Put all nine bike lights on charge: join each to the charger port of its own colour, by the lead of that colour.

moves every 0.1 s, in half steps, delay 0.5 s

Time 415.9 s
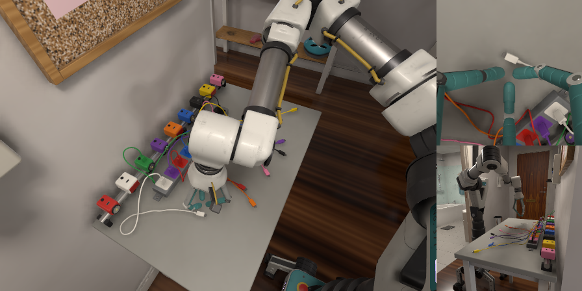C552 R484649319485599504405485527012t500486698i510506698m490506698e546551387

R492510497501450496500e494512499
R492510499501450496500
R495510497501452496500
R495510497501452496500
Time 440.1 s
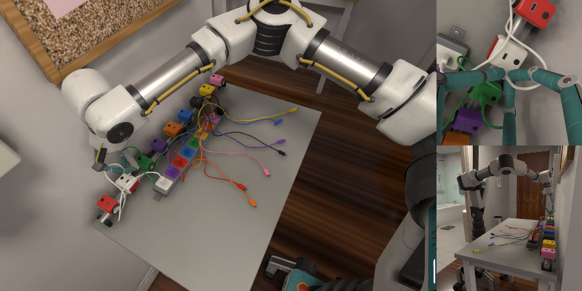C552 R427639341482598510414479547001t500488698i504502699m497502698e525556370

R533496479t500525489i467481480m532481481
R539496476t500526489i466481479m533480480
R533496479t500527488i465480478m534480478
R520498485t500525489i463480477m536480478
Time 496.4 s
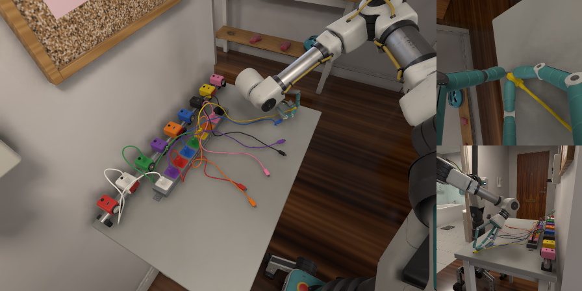C552 R568663424566567535431572492011t500487699i511506699m492505698e601571408

R496498511471500492500
R497500507m495507503
R498500502490500497500
Rm499499500
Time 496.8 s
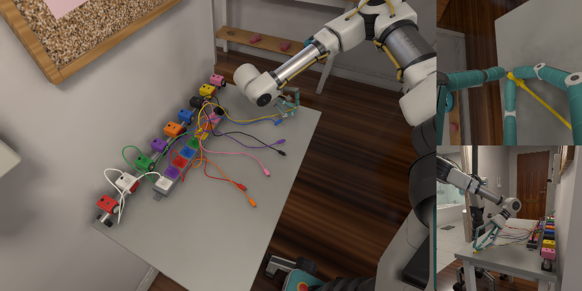C552 R568663425568568528434573484010t500487699i511506699m493506698e601571408

Rm501495498
Rm501495498
hold
Rm500499500
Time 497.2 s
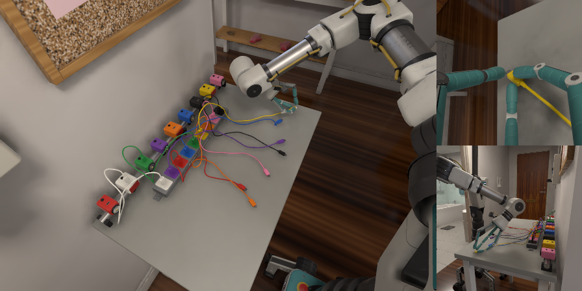C552 R567663427571568518437573473015t500487699i511506699m488512701e598570408

hold
R502494498501500504500
R504490497499502510500e522492499
R505484495497502521500t500494500i505503500m495503500e556496498
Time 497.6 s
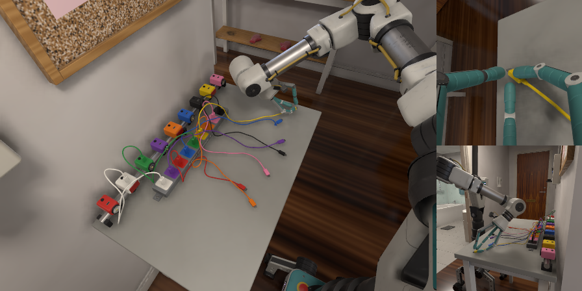C552 R567663427571568517437573472013t500487699i511506699m489507699e597570408

R507476493494502531500i506504500m494503500e584500494
R508476489493502537500t500495500e608514490
R510476486492502542500e616530481
R512484482492502542500
R512492482492502542500
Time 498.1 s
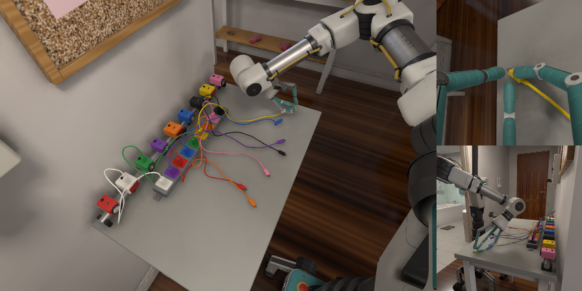C552 R567663427570569517436571472013t500487699i511506699m489507699e599570408

R512500482494502541500
R510506486494502541500
R511508490494502539500
R507506493495502533500
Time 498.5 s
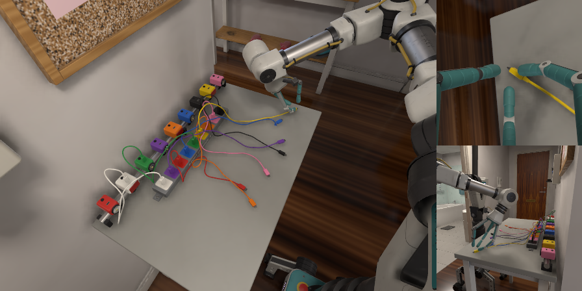C552 R567660425555583513422556471026t500481699i517510699m483510699e615571406

R505502495497500523500
R501500496
hold
R500498498
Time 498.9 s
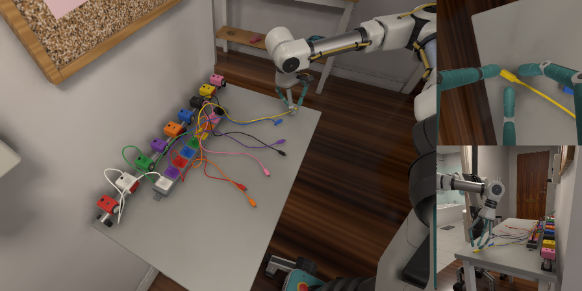C552 R568661423533594509411534470026t500480699i517510699m483510699e634578401

hold
hold
hold
R501504496500492500500
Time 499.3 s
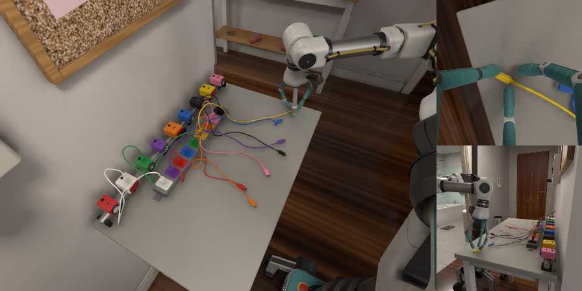C552 R568663422518598506407519469026t500480699i517510699m483510699e644583396

R501508496500484500500
R501512496
R500510498500492500500
R500506500
R499502504
R499498504
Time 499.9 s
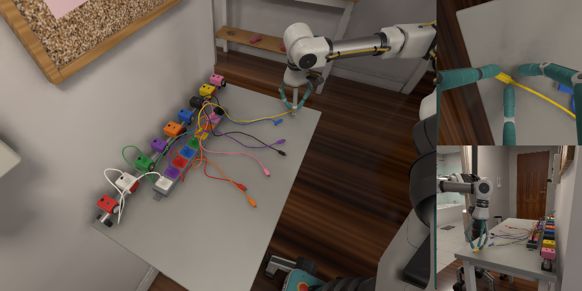C552 R568663422517598506407518468026t500480699i517510699m483510699e644583396

R497496507
R497496507
R497496507
R497496505
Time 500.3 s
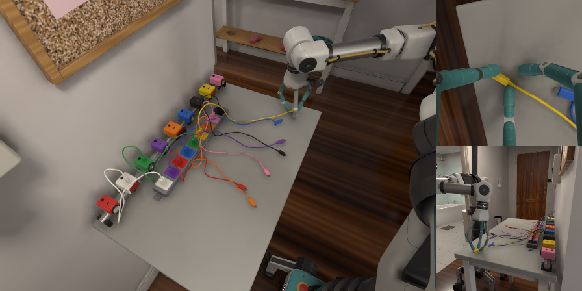C552 R568665422517598507409518462026t500480699i517510699m483510699e645583396

R497496505
hold
R500498500
hold
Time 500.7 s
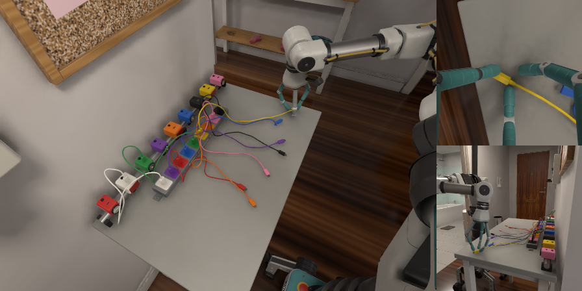C552 R567665423517598507409518462026t500480699i517510699m483510699e644583396

hold
hold
R500498500
R498498502
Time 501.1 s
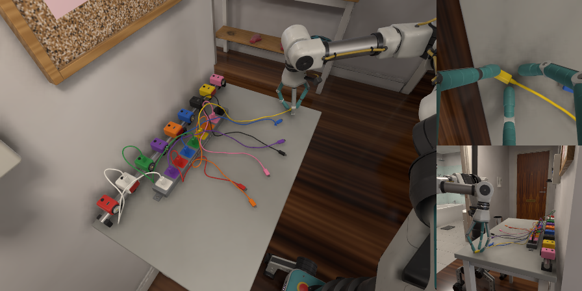C552 R566665425517598507409518462026t500480699i517510699m483510699e643583397

R498498502
R498500502
R498500502
R498500502
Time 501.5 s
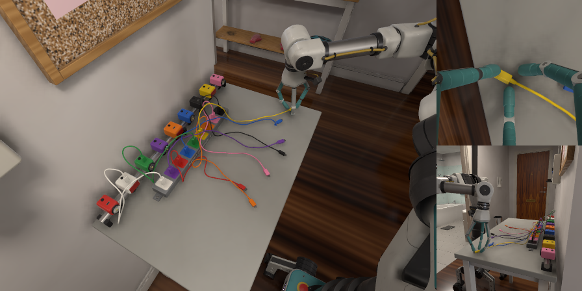C552 R566665425517598507409518462026t500480699i517510699m483510699e643583397

R498500502
hold
R500498500
hold
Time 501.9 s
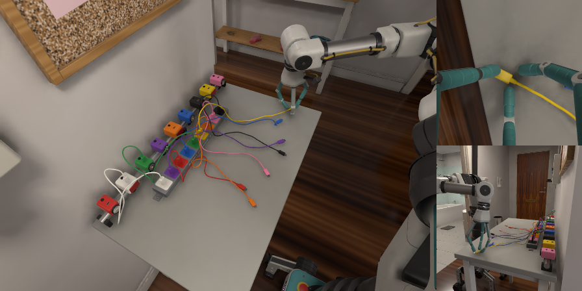C552 R566665425517598507409518462026t500480699i517510699m483510699e642582397

hold
hold
hold
R500498498502500498500t500504500i496498500m504498500
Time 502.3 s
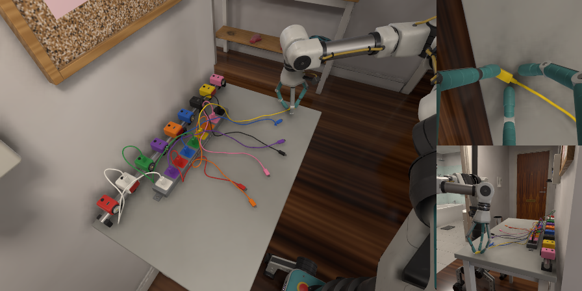C552 R566666426517598507409518462026t500481699i517510699m483510699e642582397

R500500498503500493500
R500500500504500489500t500505500i496498500m504498500
R500500500506500487500t500501500i496497500m504498500
R500500498507500481500i496497500m500499500
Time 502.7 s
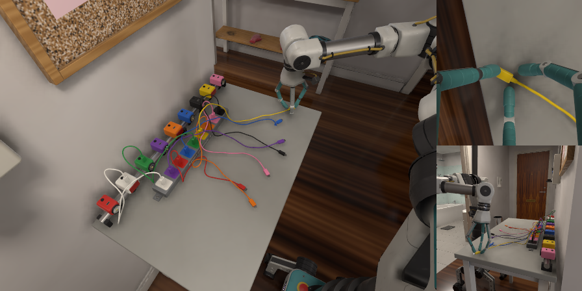C552 R566666426517598507409518462026t500481699i517510699m483510699e642582397

R497500496510500474500t500499500i496498500m499500500
R495502497512500472500t500503499i497499499m504498499
R493502497512500470500t500508498i492496497m510495497
R493502495513500468500t500512496i486493494m516491494
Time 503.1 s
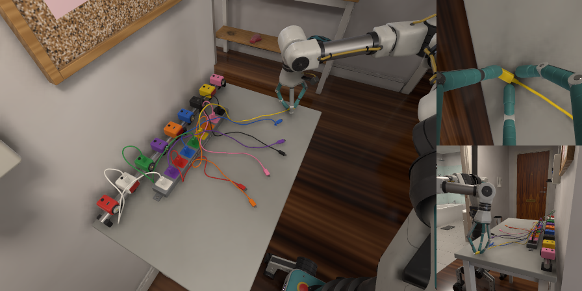C552 R566666427520598508410522463019t500483700i513508699m486508700e640581398

R493502493515500463500t500510497i485493494m516492494
R491502491517500461500t500507498i486494495m514494495
R489504494516500459500t500500501i493499498m507498498
R491504493515500461500
